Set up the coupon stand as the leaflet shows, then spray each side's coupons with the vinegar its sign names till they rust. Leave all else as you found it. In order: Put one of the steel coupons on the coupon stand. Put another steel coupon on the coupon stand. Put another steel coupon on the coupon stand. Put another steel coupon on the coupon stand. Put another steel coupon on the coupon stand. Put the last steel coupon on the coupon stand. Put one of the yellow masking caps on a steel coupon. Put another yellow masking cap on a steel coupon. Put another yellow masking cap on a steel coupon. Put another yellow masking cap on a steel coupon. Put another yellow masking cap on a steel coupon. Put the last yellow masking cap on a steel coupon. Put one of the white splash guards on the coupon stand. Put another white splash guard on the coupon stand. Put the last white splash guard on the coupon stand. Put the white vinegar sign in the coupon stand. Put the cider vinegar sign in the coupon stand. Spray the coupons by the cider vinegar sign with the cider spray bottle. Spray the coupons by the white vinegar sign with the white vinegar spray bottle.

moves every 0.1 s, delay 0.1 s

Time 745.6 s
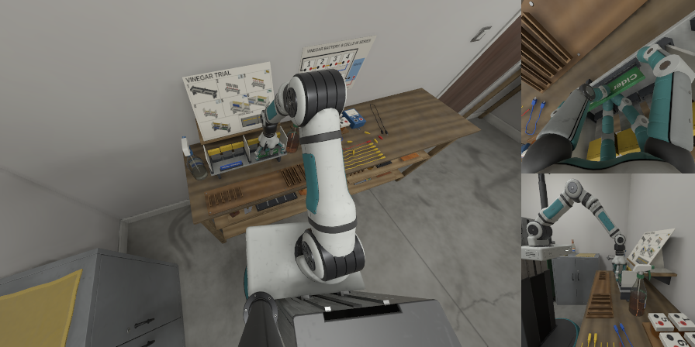C558 R512692401501600505470496595004t500491647i572477647m507509647r493509647l428476647e529557327 E495558

R500500498500501500500
R499501497500502501500
R499505497
R501508498
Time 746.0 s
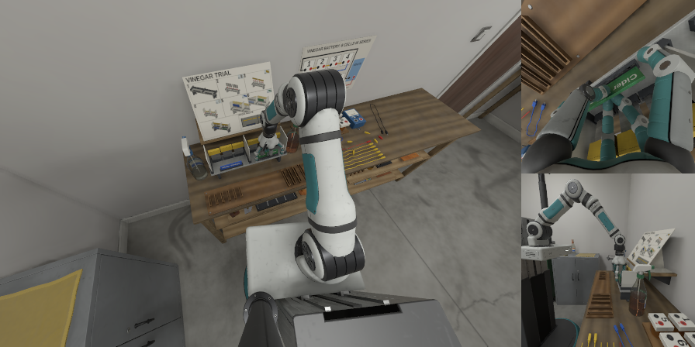C558 R512692400500600505472495596004t500491647i572477647m507509647r493509647l428476647e529557327 E495558

R501507499
R501503500
hold
hold
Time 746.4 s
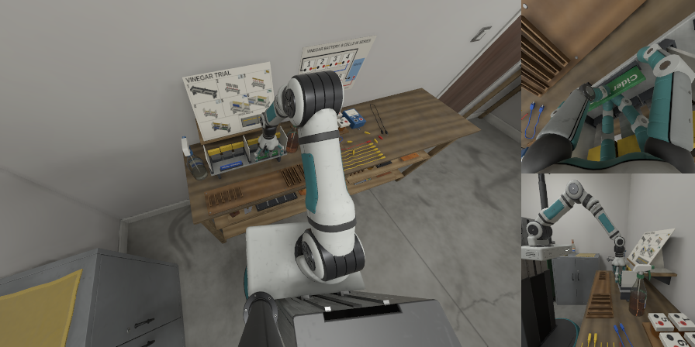C558 R512695401500600505472495596004t500492647i572477647m506509647r493509647l428476647e529559328 E495558

R501496498
R501491498
R501489499
R502489499
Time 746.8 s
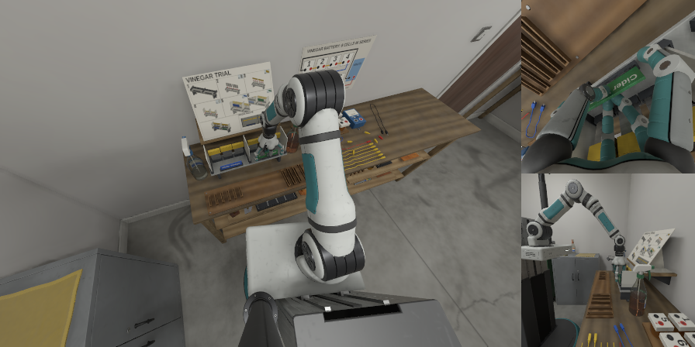C558 R512692400500600505472495596004t500492647i572477647m506509647r493509647l428476647e529558327 E495558

R502492499
R501496499
hold
hold
hold
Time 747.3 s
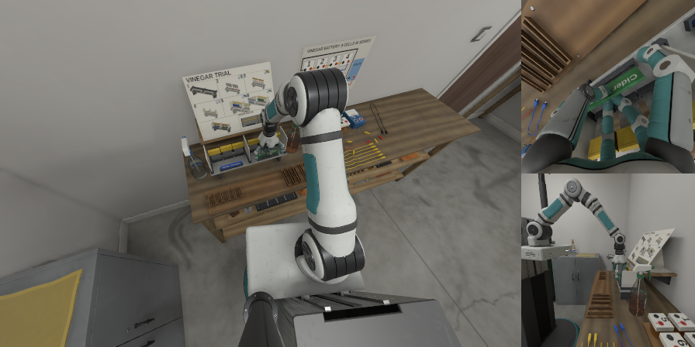C558 R512690400500600505472495596004t500492647i572477647m506509647r493509647l428476647e529556326 E495558

R502502500500498501500
R503506501500497502500
R503508501500498502500
R501509500
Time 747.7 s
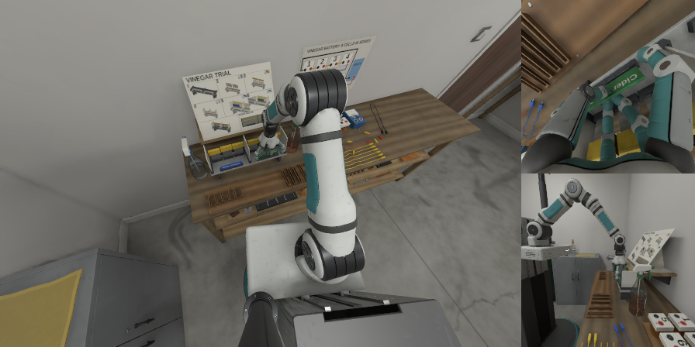C558 R512692401499600505469495595004t500492647i572477647m506509647r493509647l428476647e530557327 E495558

R501508499
R501508499
R501505499
R501502499
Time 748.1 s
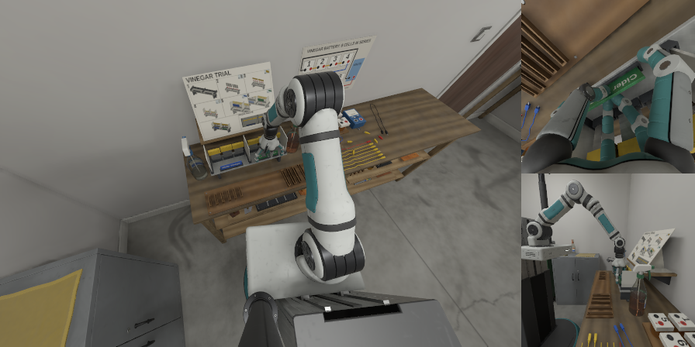C558 R512696401498600505469495595004t500492647i572477647m506509647r493509647l428476647e529559329 E495558

hold
hold
hold
Rt500496500m502502500r498502500
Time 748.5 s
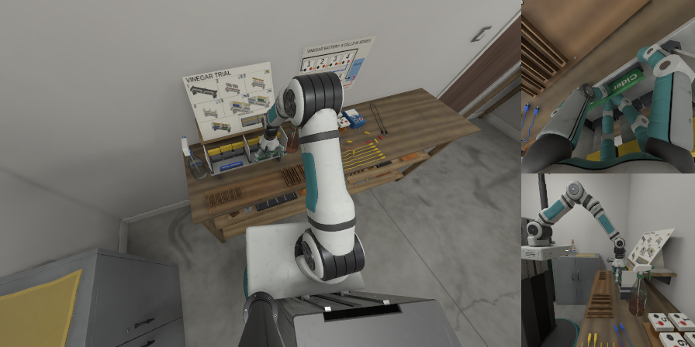C558 R512697401498600505469495595004t500491647i572477647m506509647r493509647l428476647e529560329 E495558

hold
Rt500496500
Rt500496500m501503500r499503500
Rt500496500m501503500r499503500
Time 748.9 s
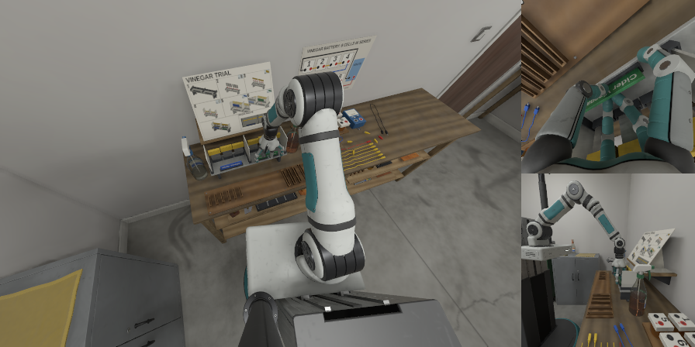C558 R512696401498600505469495595010t500487647i572477647m508510647r491511647l428476647e529560329 E495558

Rt500496500m502503500r499503500
Rt500496500r498502500
Rm502502500r498502500
Rt500499500
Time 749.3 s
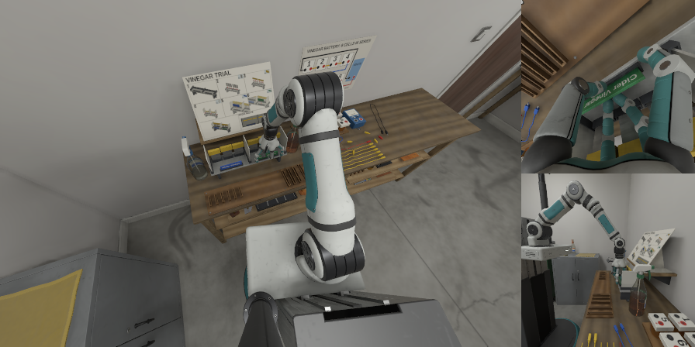C558 R512696401498600505469495595018t500482647i572477647m510513647r490514647l428476647e529560329 E495558

hold
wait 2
R501496499e500498501
R501490499e500492501
R501484499e500486501
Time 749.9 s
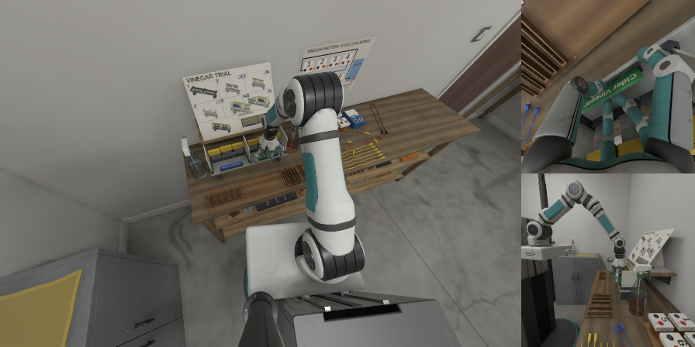C558 R512696401498600505469495595020t500482647i572477647m511515647r489515647l428476647e529560329 E495558

R501479499e500481500
R501474499e500478499
R501473499e501477499
R501475499e500478500
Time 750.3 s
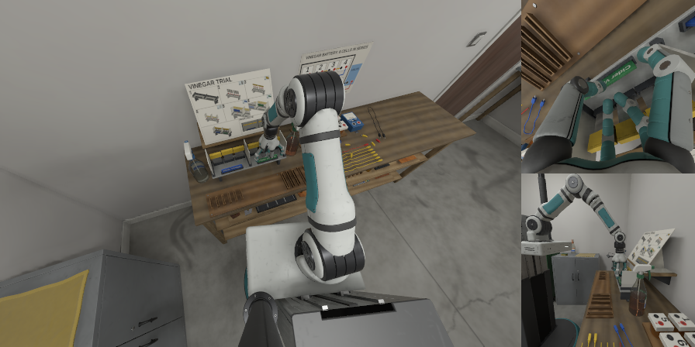C558 R512695401498600505469495595020t500482647i572477647m511515647r489515647l428476647e529560328 E495558

R501478499e500479501
R501478499e500480501
R501480499e500481501
R501479499e500481501
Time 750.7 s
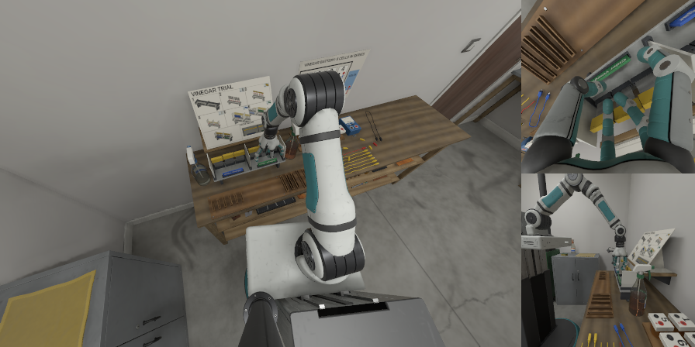C558 R512695401498600505469495595020t500482647i572477647m511515647r489515647l428476647e530560328 E495558

R501478499e500480501
R501477499e500479501
R501477499e500479501
R502479499e500480501
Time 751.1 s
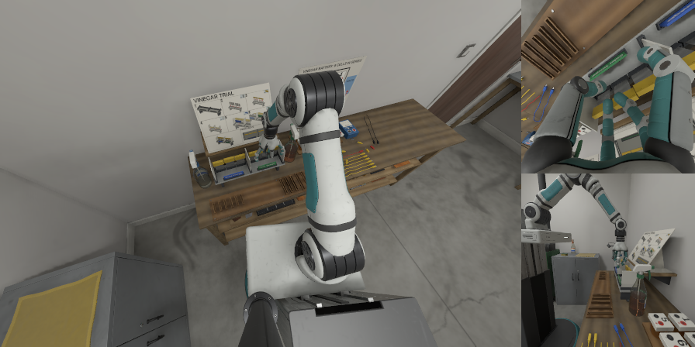C558 R512695401498600505469495595020t500482647i572477647m511515647r489515647l428476647e530560328 E495558

R502479499e500480501
R501479499e500480501
R501477499e500479500
R501479499e500480501
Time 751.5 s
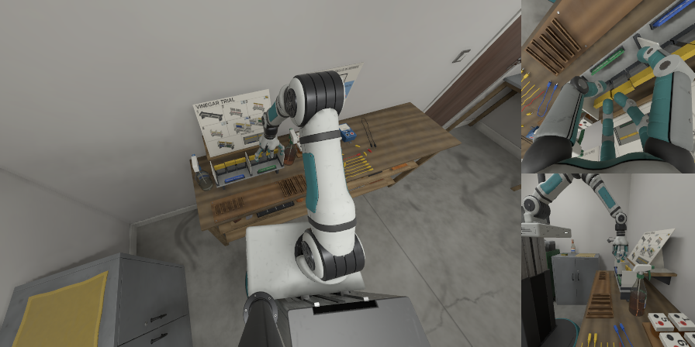C558 R512695401498600505469495595020t500482647i572477647m511515647r489515647l428476647e530560328 E495558

R501484499e499483503
R501491499e499490504
R501496499
hold
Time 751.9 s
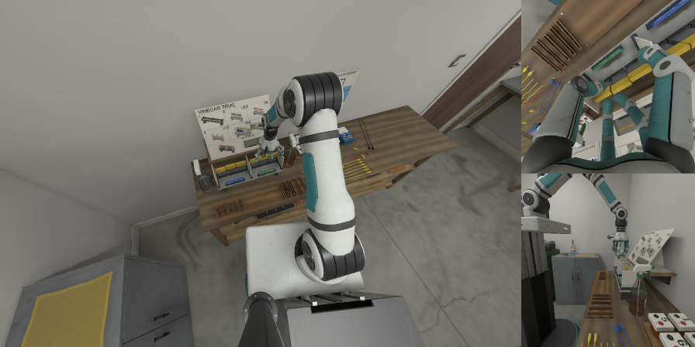C558 R512697401498600505469495595020t500482647i572477647m511515647r489515647l428476647e529560329 E495558

hold
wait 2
Rt500498501m501502500r499502500
Rt500484505i503499500m510513504r491513504l496499500
Rt500463507i508497501m522530507r478531507l492498501
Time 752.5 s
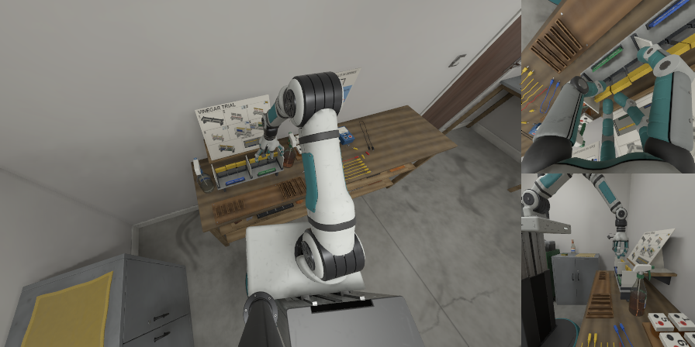C558 R512697401498600505469495595021t500482647i572477647m511515647r489515647l428476647e529560329 E495558

Rt500442502i508497501m533545503r467546503l492498501
Rt500451497i508497500m530541498r468544496l492498500
Rt500469495i507498499m521529495r478530493l493498499
Rt500482495m513518494r488517494
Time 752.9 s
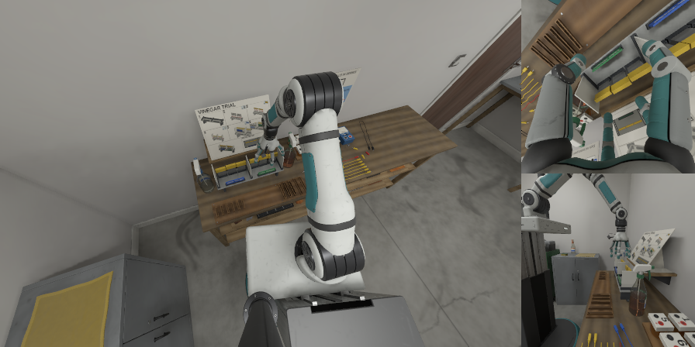C558 R512697401498600505469495595123t500428652i581473647m540555653r459556653l419474647e529560329 E495558

hold
Rt500493497
hold
R502497499500502501500t500504499i497501500m499499499r501498499l503501500
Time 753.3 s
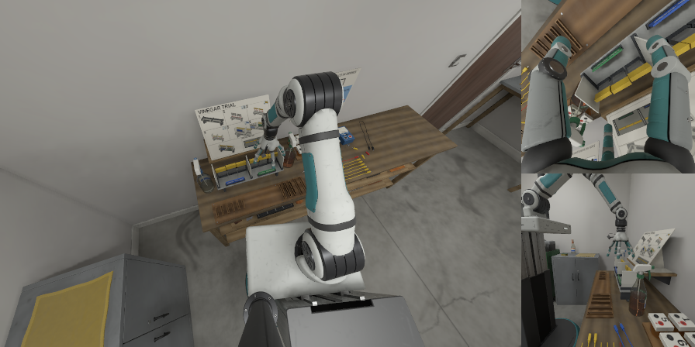C558 R512697401498600505469495595158t500411647i586472646m552571648r448572647l414472646e529560329 E495558

R502492499500509502500t500508500i493502500m497496499r503495499l507502500
R504487501499517503500t500511500i491503500m495493499r505493499l509503500
R509483504497526504500t500510500i490503500m494492500r506492500l510503500
R516484508496532505500t500509500i490503500m494492500r506492500l510503500
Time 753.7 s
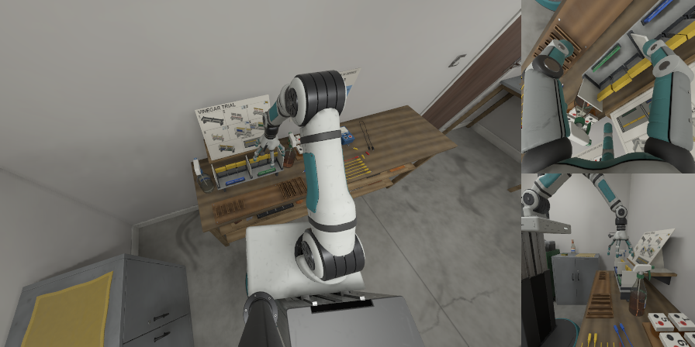C558 R512694401496600505482495598150t500417647i579474647m549568647r451568646l421474647e530558328 E495558

R521489513496535505500t500507500i490503500m494491500r506491500l510503500
R525493515495535505500t500505500i496502500m497496500r503496500l504501500
R527495516495535505500t500505500i495502500m497496500r503496500l504501500
R527495516495535505500t500500501m498497500r503496500l504501500
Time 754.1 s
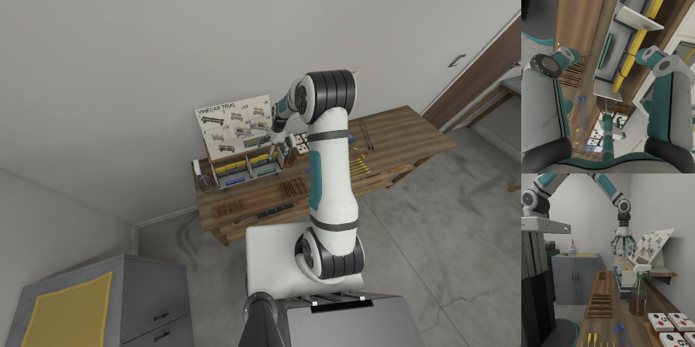C558 R520689406491600501531502595128t500427647i568478647m543558647r458558646l432478647e536559329 E495558

R527495515495535505500t500507501i480506500m487483500r513482500l520507500
R527496515495535505500t500498500i499500500m499499500r501498500l501501500
R527496515495535505500t500501499i502499500m501502500l498499500
R527495516495535505500t500501499i506498500m504505500r496506500l494498500
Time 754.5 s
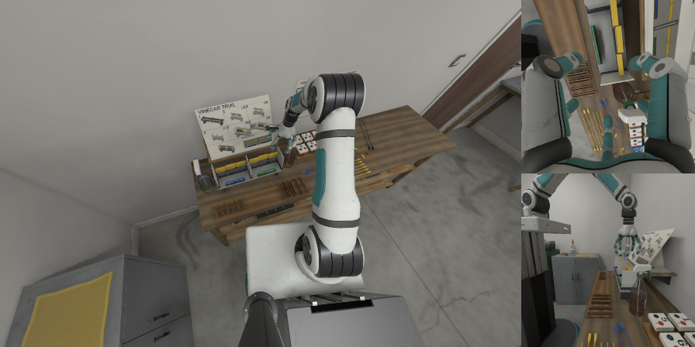C558 R531688413483599500574512566108t500432647i557481647m535549647r465548647l443482647e543562333 E495558

R527495516493534504500t500502500i503499500m502503500r497504500l497499500
R527495516491534504500t500501500r499502500
R527496517490534504500
R527496516490534504500
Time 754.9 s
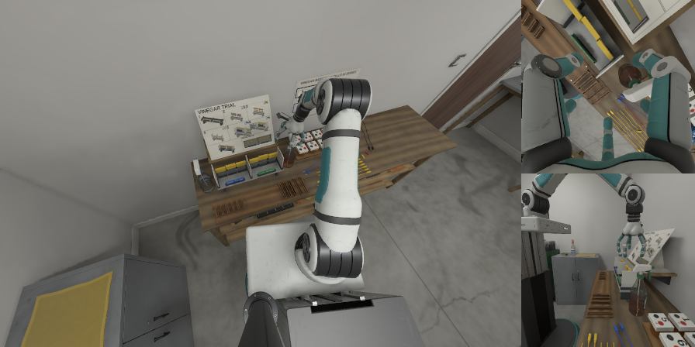C558 R542686420477597500596522519119t500432647i564479647m540555647r460554647l436479647e550567336 E495558

R527496516489534504500
R526496515489534504500
R525498514489534504500
R523500513490533504500
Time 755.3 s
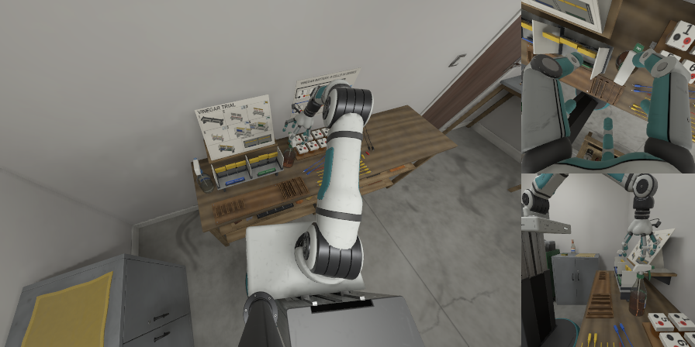C558 R552685427471596498592527472119t500432647i564479647m540555647r460555647l436479647e557576340 E495558

R519505511489533504500
R515511508488533503500
R510516506487533503500
R506518503489530503500
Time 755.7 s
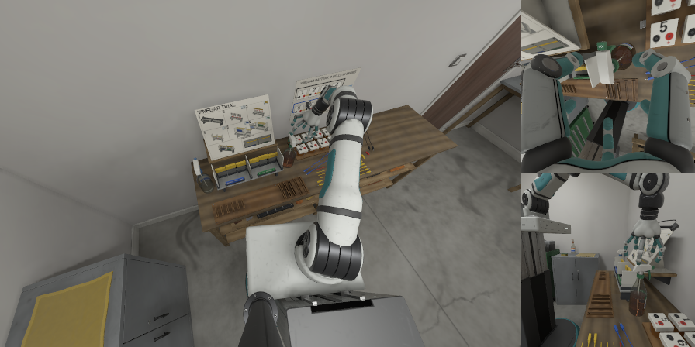C558 R561687433464593497560521423119t500432647i564479647m540555647r460555647l436479647e563586344 E495558

R503515501492522502500
R501510499495514502500
R501505499497507501500
hold
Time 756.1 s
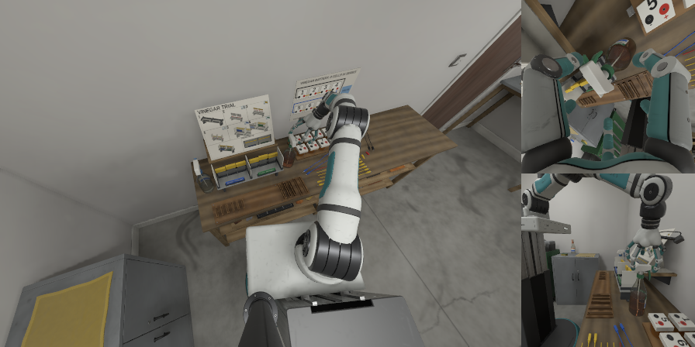C558 R563693434460592498532512406119t500432647i564479647m540555647r460555647l436479647e565592345 E495558

hold
R500499498500500500500
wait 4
R499499499
R498499498
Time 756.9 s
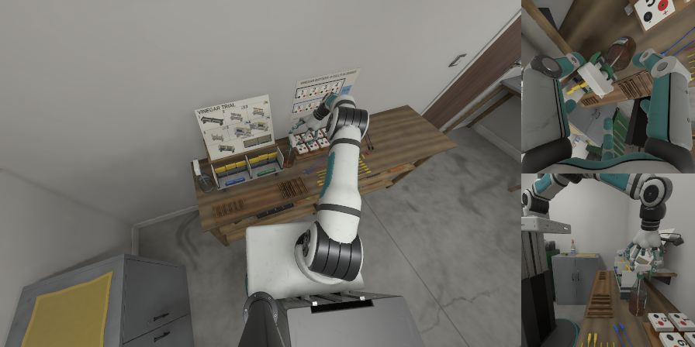C558 R563694434459591498528510404119t500432647i564479647m540555647r460555647l436479647e566593346 E495558

hold
hold
hold
R496508499
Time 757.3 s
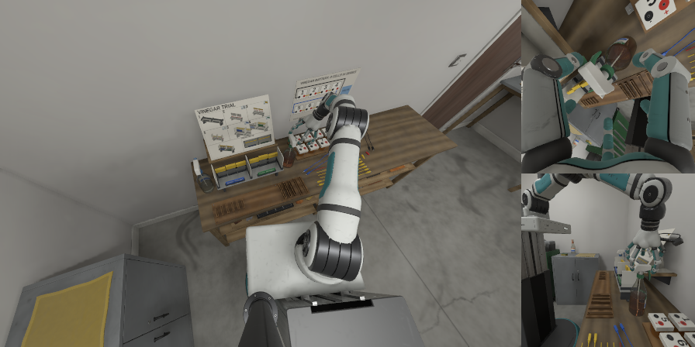C558 R563694434459591498528510405119t500432647i564479647m540555647r460555647l436479647e565593345 E495558

R491519499
R486529498
R484534499
R484533498500499501500
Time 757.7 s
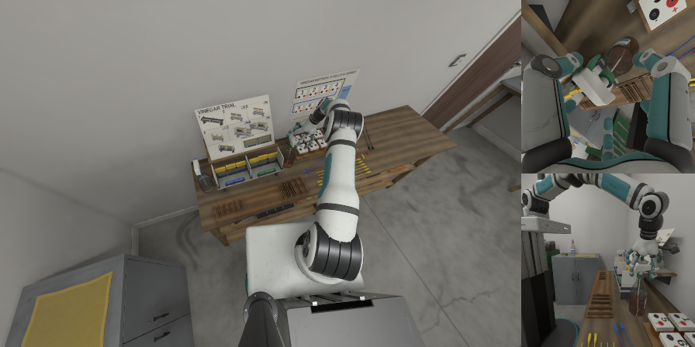C558 R558704434459591498528510405119t500432647i564479647m540555647r460555647l436479647e564597347 E495558

R487528498
R490521498
R492516498
R496508499
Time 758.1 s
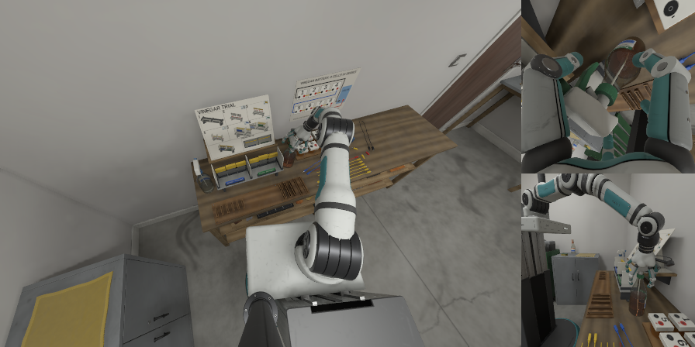C558 R553715433458591497529510405119t500432647i564479647m540555647r460555647l436479647e562605349 E495558

hold
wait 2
Rt500505500i498501500m499498500r502497500l502501500
Rt500506500i497501500m498497500r503496500l503501500
hold
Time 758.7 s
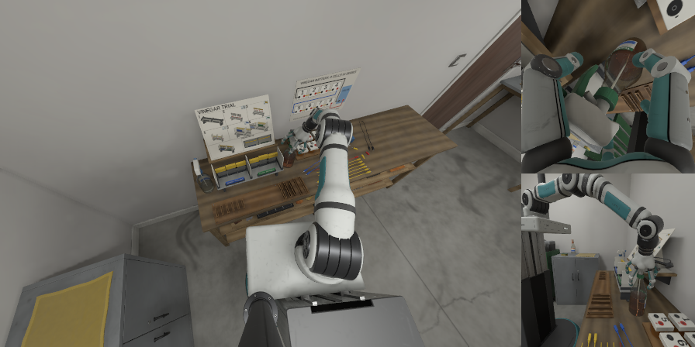C558 R552717434459591497529510405119t500433647i564479647m540555647r460555647l436479647e561607349 E495558

Ri496501500m498497500r503496500l504501500
Rt500501500m498497500r503496500
Rt500501500i496501500m498497500r503496500l504501500
Rt500502500i496501500m498497500r503496500l504501500
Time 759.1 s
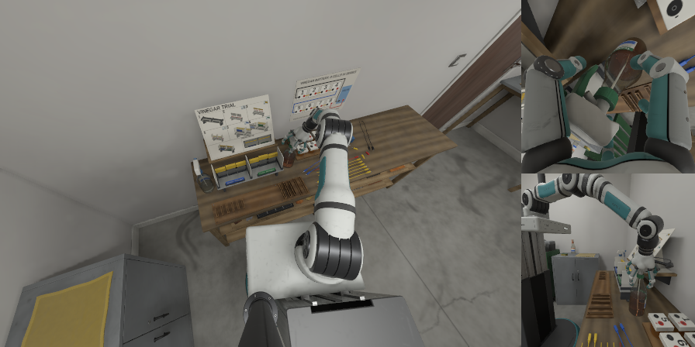C558 R553717434459591497529510405108t500438647i560480647m537551647r464549647l440481647e561607349 E495558

Rt500502500i496502500m497497500r503496500l504501500
Rt500504500i496502500m497497500r503496500l504501500
Rt500504500i496502500m497496500r503496500l504501500
Rt500505500i496501500m498496500r503496500l504502500
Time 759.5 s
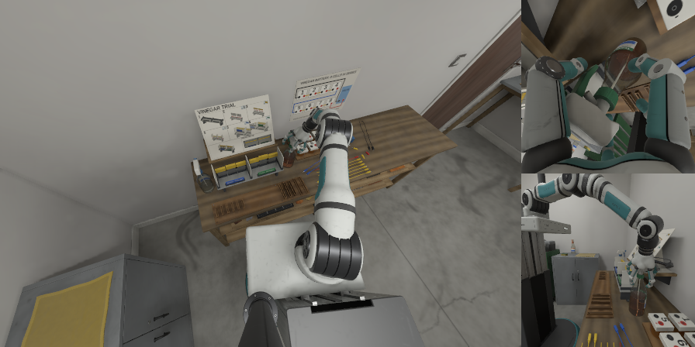C558 R553717434459591497529510405099t500441647i555482647m534548647r468545647l445482647e561607349 E495558

Rt500505500i495501500m498496500r503496500l505502500
Rt500499500i495501500m497496500r503496500l505502500
Rt500499500i495502500m497496500r503496500l505501500
Ri495502500m497496500r503496500l505502500
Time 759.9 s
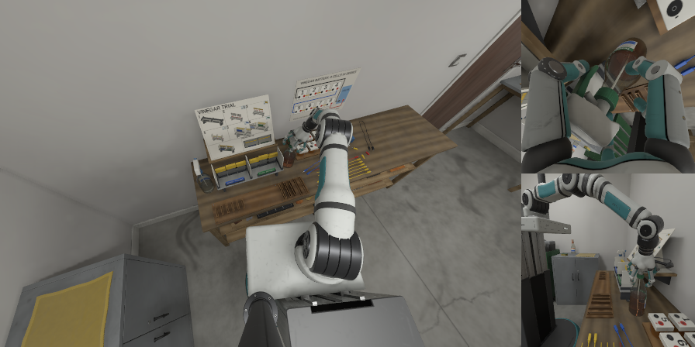C558 R553717434458591497529510405091t500443647i550484647m531543647r471540647l450484647e561607349 E495558

Ri495502500m497496500r503496500l505502500
Ri495502500m497496500r503496500l506502500
Ri495502500m497495500r503496500l506502500
Ri494502500m497495500r503496500l506502500
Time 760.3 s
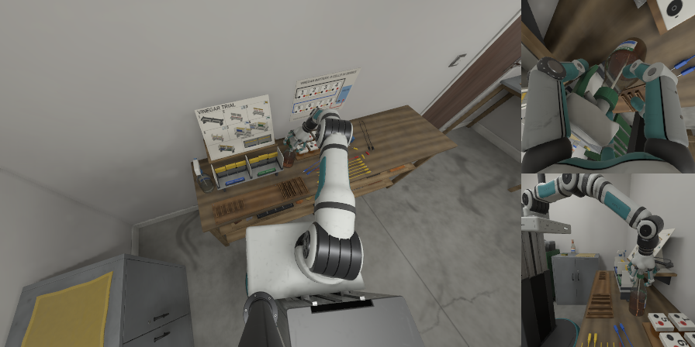C558 R553717434458591497529510405084t500442647i545486647m528539647r474536647l456486647e561607349 E495558

Ri494502500m496495500r503496500l506502500
Ri494502500m496495500r503496500l506502500
Ri494502500m496495500r503496500l506502500
Ri494502500m496495500r503496500l506502500
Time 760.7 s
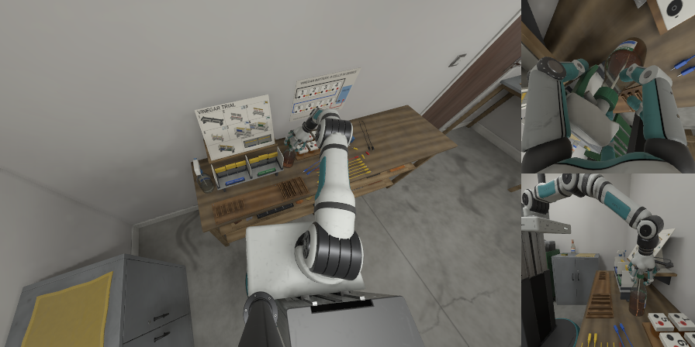C558 R553717434458591497529510405075t500442647i538488647m524533647r477531647l463488647e561607349 E495558

Ri494502500m496495500r503496500l506502500
Ri494502500m496495500r503496500l506502500
Ri494502500m496495500r503496500l506502500
Ri494502499m496495499r503496500l506502499
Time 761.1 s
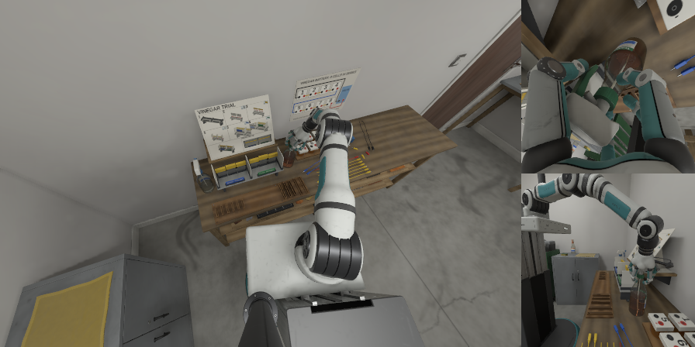C558 R553717434458591497529510405067t500442647i531490647m520527647r481527647l469490647e561607349 E495558

Ri494502500m496495500r500499500l506502500
Ri494502500m497495500l506502500
Ri495501500m497496500l506502500
Ri494502500m497495500l501500499
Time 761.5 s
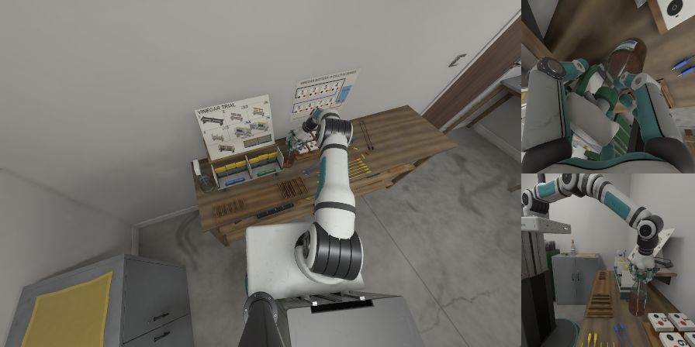C558 R552717434458591497529510405062t500442647i524492647m516522647r481526647l474492648e561607349 E495558

Ri494502500m497495500
Ri499500500m497495500
Rt500501500i497501498m499498499r502498499l504501498
Rt500505499i493503496m496495496r505494497l510503496
